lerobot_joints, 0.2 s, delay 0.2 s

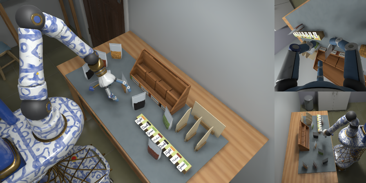R joints -46 31 -36 131 -40 34 10, 414 -65 174, 9 -62 -78, 79 53 -32, 70, tips 0 -21 147, 32 19 146, -61 35 146. Torso joints 566. Base. Camera 48 -628 1078, 41 46 -79, 74 -67 0
{"j1.pos": -46.4, "j2.pos": 30.9, "j3.pos": -35.6, "j4.pos": 130.6, "j5.pos": -39.5, "j6.pos": 34.1, "j7.pos": 9.8, "grip.pos": 49, "thumb_x.pos": 0.0, "thumb_y.pos": -21.2, "thumb_z.pos": 146.5, "index_x.pos": 32.2, "index_y.pos": 18.7, "index_z.pos": 146.3, "middle_x.pos": -61.2, "middle_y.pos": 35.2, "middle_z.pos": 146.3, "t1.pos": 566.0, "forward.pos": 0.0, "left.pos": 0.0, "turn_left.pos": 0.0}

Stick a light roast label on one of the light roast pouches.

{"j1.pos": -46.4, "j2.pos": 30.9, "j3.pos": -35.6, "j4.pos": 130.6, "j5.pos": -39.5, "j6.pos": 34.2, "j7.pos": 9.9, "grip.pos": 49, "thumb_x.pos": 0.0, "thumb_y.pos": -21.2, "thumb_z.pos": 146.2, "index_x.pos": 32.0, "index_y.pos": 18.4, "index_z.pos": 146.3, "middle_x.pos": -61.5, "middle_y.pos": 35.2, "middle_z.pos": 146.0, "t1.pos": 566.0, "forward.pos": 1.7, "left.pos": -93.7, "turn_left.pos": -0.1}
